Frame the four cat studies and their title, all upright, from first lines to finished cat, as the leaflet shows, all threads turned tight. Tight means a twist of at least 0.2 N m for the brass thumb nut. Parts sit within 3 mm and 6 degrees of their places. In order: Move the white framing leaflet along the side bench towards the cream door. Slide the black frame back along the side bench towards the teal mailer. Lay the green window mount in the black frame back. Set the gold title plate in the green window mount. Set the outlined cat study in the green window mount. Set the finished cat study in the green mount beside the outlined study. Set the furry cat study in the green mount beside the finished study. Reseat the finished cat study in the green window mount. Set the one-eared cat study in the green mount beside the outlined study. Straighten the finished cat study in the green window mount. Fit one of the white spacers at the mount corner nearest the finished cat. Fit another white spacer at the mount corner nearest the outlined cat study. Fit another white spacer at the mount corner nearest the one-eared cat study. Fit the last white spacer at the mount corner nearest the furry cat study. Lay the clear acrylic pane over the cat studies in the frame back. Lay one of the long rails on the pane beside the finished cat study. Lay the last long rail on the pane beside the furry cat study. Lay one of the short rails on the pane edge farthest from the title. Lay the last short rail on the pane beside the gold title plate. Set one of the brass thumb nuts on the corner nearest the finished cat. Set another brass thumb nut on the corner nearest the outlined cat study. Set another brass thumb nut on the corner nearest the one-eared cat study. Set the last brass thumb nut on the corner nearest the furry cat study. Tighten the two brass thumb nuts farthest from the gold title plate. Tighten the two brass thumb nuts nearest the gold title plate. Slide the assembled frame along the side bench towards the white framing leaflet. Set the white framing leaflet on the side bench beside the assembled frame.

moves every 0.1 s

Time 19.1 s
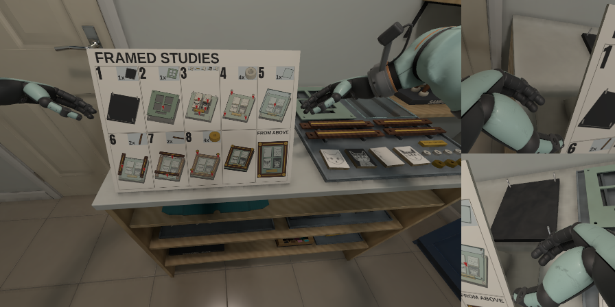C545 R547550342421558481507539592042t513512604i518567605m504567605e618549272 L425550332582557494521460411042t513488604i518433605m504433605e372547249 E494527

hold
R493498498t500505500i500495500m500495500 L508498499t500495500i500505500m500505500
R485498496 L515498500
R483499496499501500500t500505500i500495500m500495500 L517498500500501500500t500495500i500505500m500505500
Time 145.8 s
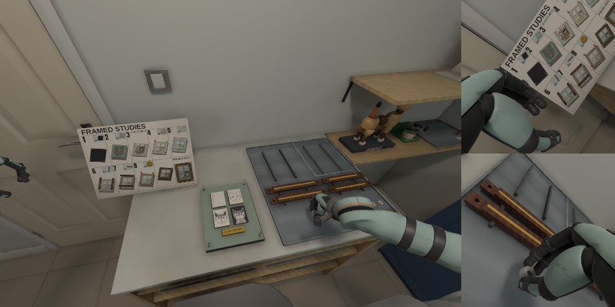C543 R572643328501600500505500600010t513526605i521549606m506549605e626581257 L368587318500600500494500400030t512482604i517439605m504439605e365534223 E488542

R452499486500493501500e483530511
R452499486500493501500e480532511
R452498486500493500500e476533511
R452498486500493500500e472534511
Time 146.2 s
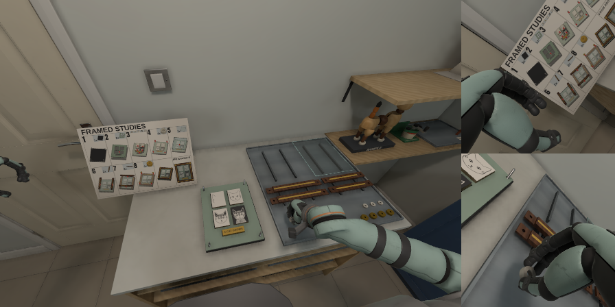C543 R553643323500600500495500600010t513526605i521549606m506549605e617595262 L368587318500600500494500400030t512482604i517439605m504439605e365534223 E488542

R452499486500493501500e469533511
R453501486499493501500e467531510
R458502487500493500500e468526508
R472508491500495500500e479516504
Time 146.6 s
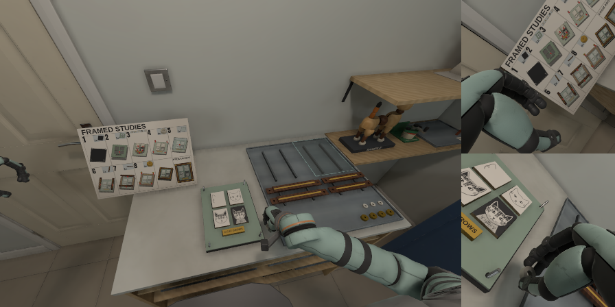C543 R530643317501600501483499599010t513526605i521549606m506549605e603609266 L368587318500600500494500400030t512482604i517439605m504439605e366534223 E488542

R487514495e491507500
R496510497
hold
hold
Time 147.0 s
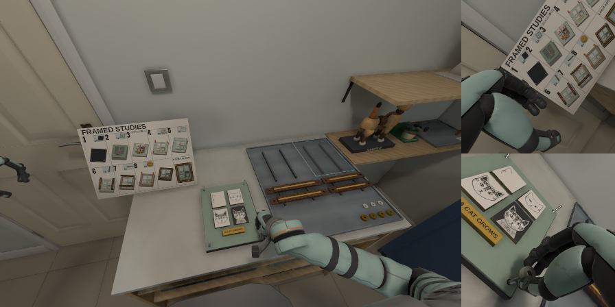C543 R526648316500600500482500598010t513526605i521549606m506549605e600611266 L368587318500600500494500400030t512482604i517439605m504439605e366534223 E488542

hold
R501499500
hold
R501500500
R502502500501500499500
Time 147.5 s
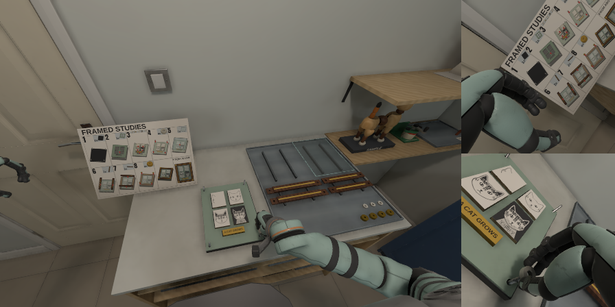C543 R526648316500600500482500598010t513526605i521549606m506549605e601611266 L368587318500600500494500400030t512482604i517439605m504439605e366534223 E488542

R502504500
R502505500
R501504500
R501504499
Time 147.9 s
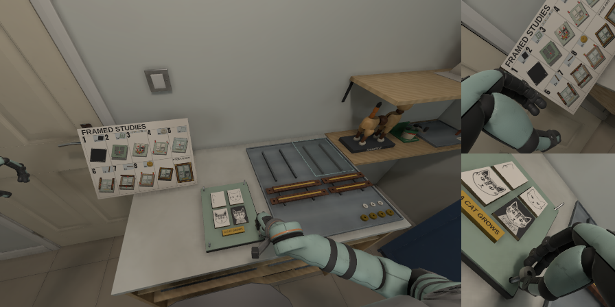C543 R527650316501600501482499598010t513526605i521549606m506549605e601611266 L368587318500600500494500400030t512482604i517439605m504439605e366534223 E488542

R501503499
hold
hold
hold
R501505500t501509497i499496499m499497499
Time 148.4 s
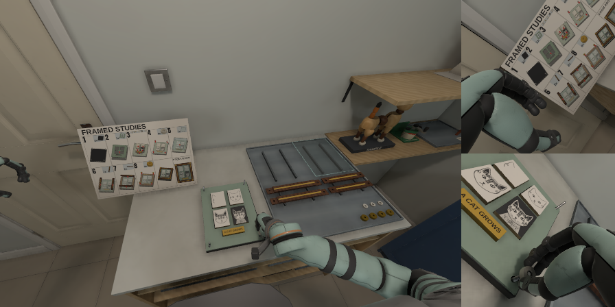C543 R527651316501600501482499598010t513526605i521549606m506549605e601611266 L368587318500600500494500400030t512482604i517439605m504439605e366534223 E488542

R501511500
R501512499
R501509499
R501505500
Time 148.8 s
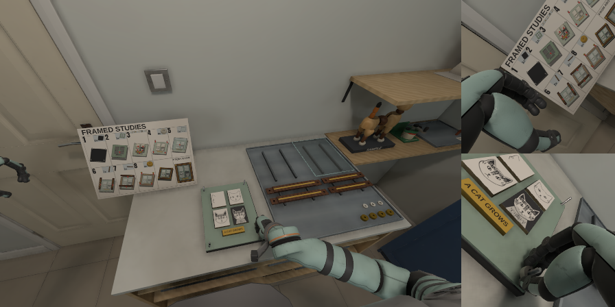C543 R527657316501600501482499598010t513527604i521549606m505549606e600612265 L368587318500600500494500400030t512482604i517439605m504439605e366534223 E488542

hold
hold
R501498500500499500500t501506499i499497499m500497499
R501499500500498500500t500502500i500499500m500499500
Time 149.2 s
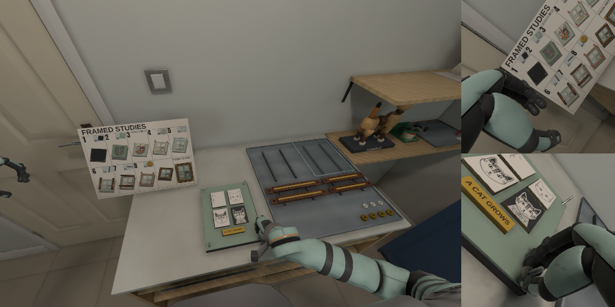C543 R527657316501600501482499598010t513527604i521549606m505549606e601612265 L368587318500600500494500400030t512482604i517439605m504439605e366534223 E488542

R500499499500498500500t500499500i500501500m500501500
R501498499500498500500m500502500
R501498499500497500500t500499500i500502500m500502500
R501496500t500498500i500503500m500503500
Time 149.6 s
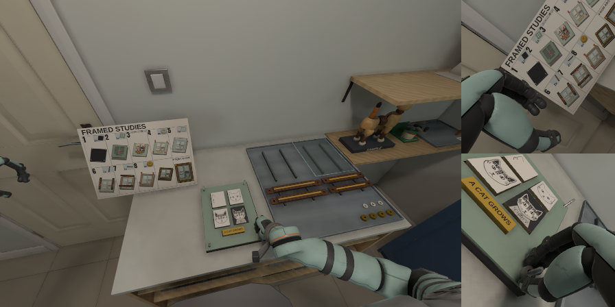C543 R527657316502600501478499598013t513525604i521551606m505551606e601611266 L368587318500600500494500400030t512482604i517439605m504439605e366534223 E488542

R501486499500499500500t500494500i500507500m500507500e503497505
R502476499t500494500i499508500m500507500e503496506
R507469501500501500500t500496500e506494504
R516468504500502500500t500499500
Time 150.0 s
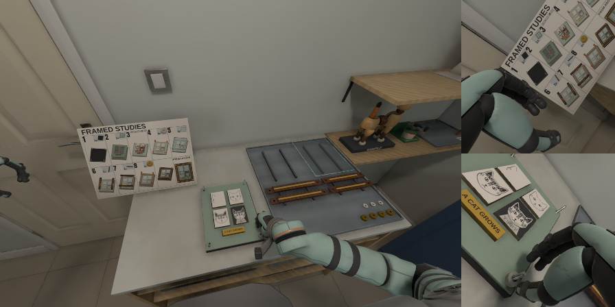C543 R527650316502600501477499597025t513520605i521558606m505557606e603608268 L368587318500600500494500400030t512482604i517439605m504439605e366534223 E488542

R531479508500504500500t500501500i500500499
R545491512500507500500m500500499
R552497513500508501500
R554499513500508501500e534460489
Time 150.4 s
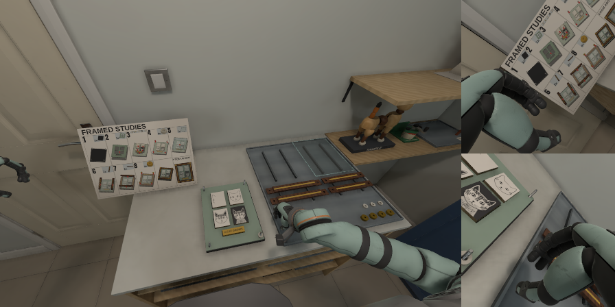C543 R545643321501600501486499599026t513520605i520558605m505558605e616597264 L368587318500600500494500400030t512482604i517439605m504439605e366534223 E488542

R553499513500507500500
R552499513500507500500
R552499514500508500500
R552499514501508500500
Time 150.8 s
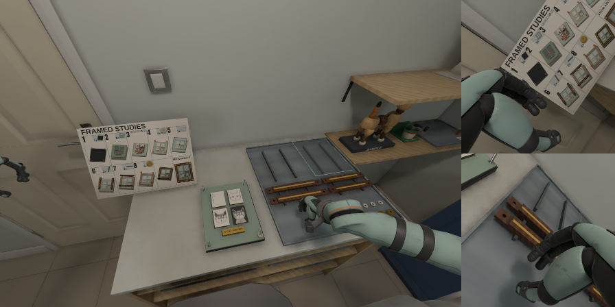C543 R565642326500600500495500600025t513520605i520558605m505558605e626580260 L368587318500600500494500400030t512482604i517439605m504439605e365534223 E488542

R553498513501508499500
R553498513500508499500
R552499513500508500500e507470498
R552499513500508500500
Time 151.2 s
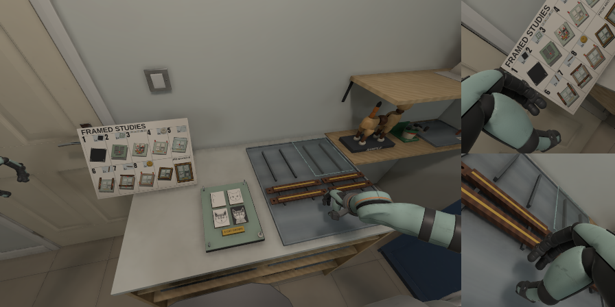C543 R588642332500600500507500600025t513520605i520558605m505558605e631566257 L368587318500600500494500400030t512482604i517439605m504439605e365534223 E488542

R552499514500508500500
R552499514500507500500
R552499513500507499500
R551499513500508499500
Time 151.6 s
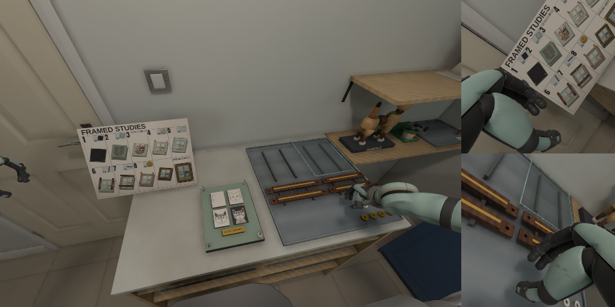C543 R614643339500600500520500598025t513520605i520558605m505558605e631557259 L368587318500600500494500400030t512482604i517439605m504439605e365534223 E488542

R551498513500508500500
R550500513500507500500
R542509511501506499500
R531518508501505499500
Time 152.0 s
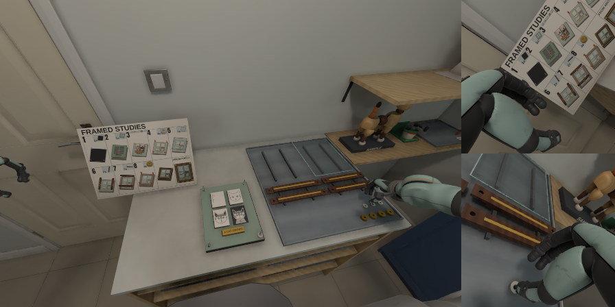C543 R633643344499600500529500596025t513520605i520558605m505558605e631558262 L368587318500600500494500400030t512482604i517439605m504439605e365534223 E488542

R516523503
R504523500
R499514499
R499504499
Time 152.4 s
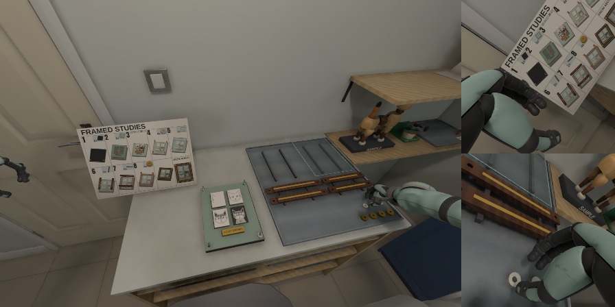C543 R639653346500600500532500595025t513520605i520558605m505558605e629566264 L368587318500600500494500400030t512482604i517439605m504439605e365534223 E488542

hold
hold
hold
hold
R500504499499501500500
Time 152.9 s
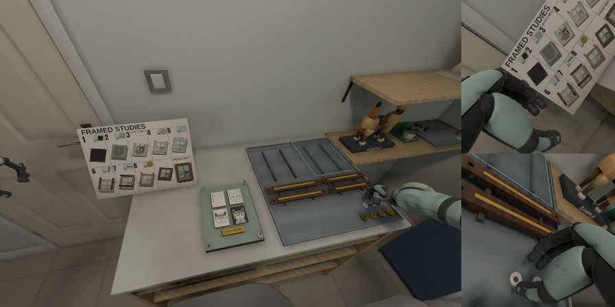C543 R639654346500600501532500595025t513520605i520558605m505558605e629567264 L368587318500600500494500400030t512482604i517439605m504439605e365534223 E488542

R499510499
R499512499
R500511499
R500508499
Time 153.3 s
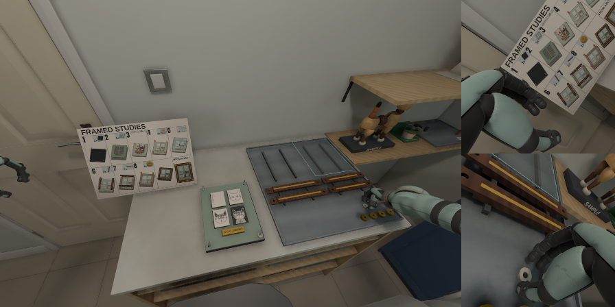C543 R639658345500600499533501594025t513520605i520558605m505558605e628571264 L368587318500600500494500400030t512482604i517439605m504439605e365534223 E488542

R500505499
R500502499
R500500499
hold
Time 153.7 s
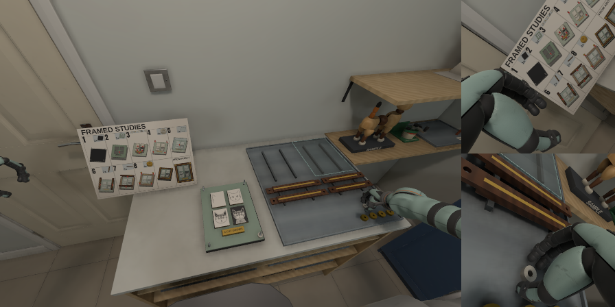C543 R639661345500600500533500594025t513520605i520558605m505558605e627573265 L368587318500600500494500400030t512482604i517439605m504439605e365534223 E488542

hold
Rt500505500i500496500m500496500
hold
Rt500505500i500496500m500496500
Rt500506499i500496500m500496500
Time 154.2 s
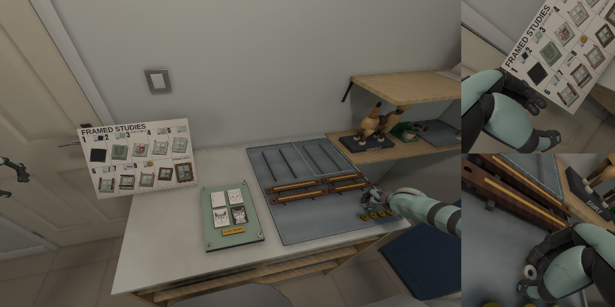C543 R639661345500600499533501594019t513523605i520555605m505555605e628573265 L368587318500600500494500400030t512482604i517439605m504439605e365534223 E488542

Rt500506499i500496500m500496500
Ri500496500m500496500
Rt500505500i500495500m500496500
Rt500499500i500495500m500495500
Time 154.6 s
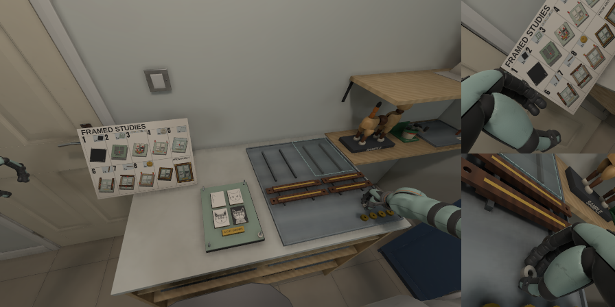C543 R639661345500600500533500594012t513526605i521551606m505550605e627573265 L368587318500600500494500400030t512482604i517439605m504439605e365534223 E488542

Rt500503499i499499499m500499499
Rt500507498i499498499m500498499
R500493499t500509498i499499499m500500499
R500482499i499497499m500498499
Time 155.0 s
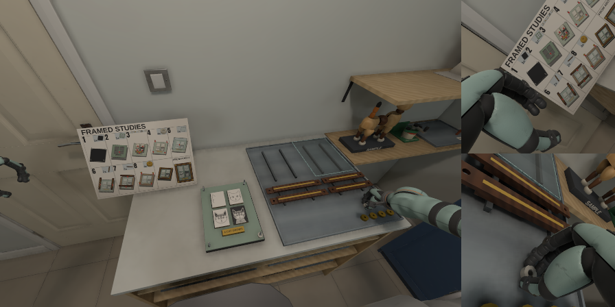C543 R639659345500600499533501594011t513527604i520551605m505551605e628572264 L368587318500600500494500400030t512482604i517439605m504439605e365534223 E488542

R500472500m500497499
R499466500
R491466501
R477471504
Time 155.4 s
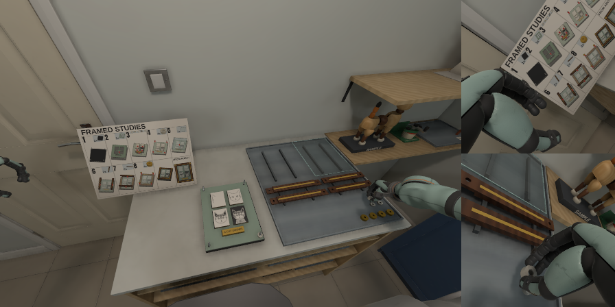C543 R636646346500600500533500594011t513527604i520551605m505550605e630561263 L368587318500600500494500400030t512482604i517439605m504439605e365534223 E488542

R464481506
R454491508
R449497510
R448498511
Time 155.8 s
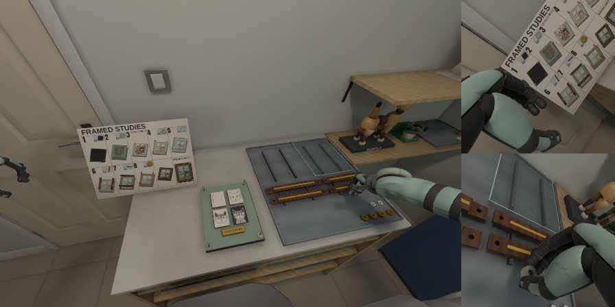C543 R616642350500600500533500594011t513527604i520551605m505550605e629564265 L368587318500600500494500400030t512482604i517439605m504439605e365534223 E488542

R448498511
R449499510
R449499509
R448498509
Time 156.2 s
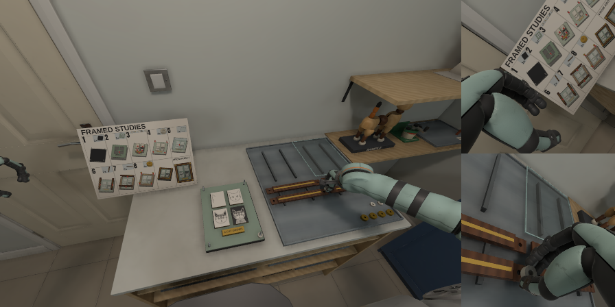C543 R593642355500600500533500594011t513527604i520551605m505550605e625576271 L368587318500600500494500400030t512482604i517439605m504439605e365534223 E488542

R448498510e480525523
R448499510e477524525
R449499510
R449499510
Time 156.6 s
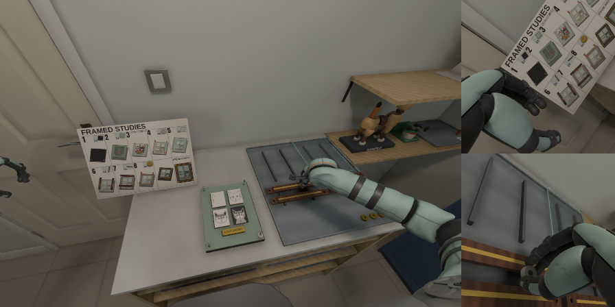C543 R571642360500600500533500594011t513527604i520551605m505550605e615587282 L368587318500600500494500400030t512482604i517439605m504439605e365534223 E488542

R448498509
R449498509
R449499509
R449499510
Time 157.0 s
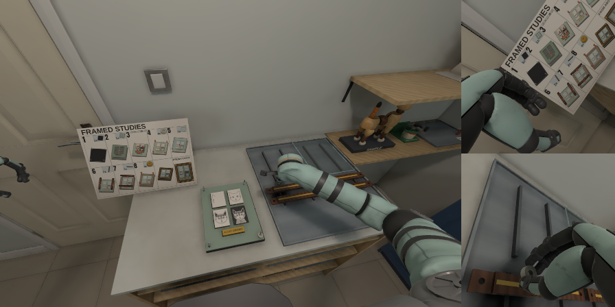C543 R548642365500600499533501594011t513527604i520551605m505550605e599597292 L368587318500600500494500400030t512482604i517439605m504439605e366534222 E488542

R449498510e459510523
R449499510e458506522
R450499510
R451499509
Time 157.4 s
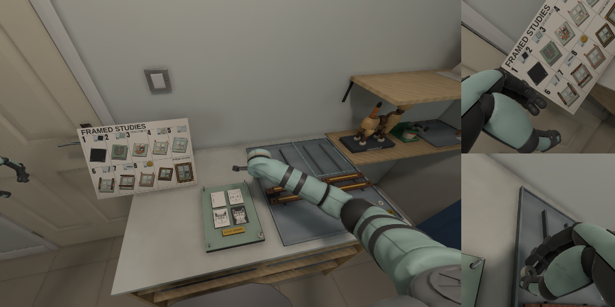C543 R528642370500600499533500594011t513527604i520551605m505550605e580600302 L368587318500600500494500400030t512482604i517439605m504439605e366533222 E488542

R461505506
R478512504
R492513501
R499506500
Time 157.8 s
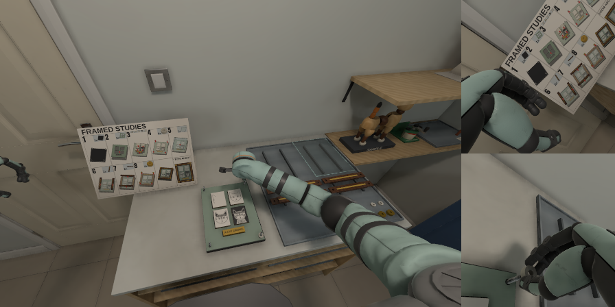C543 R517647372500600499533500594011t513527604i520551605m505550605e569601305 L369587318500600500494500400030t512482604i517439605m504439605e366533222 E488542

hold
hold
hold
hold
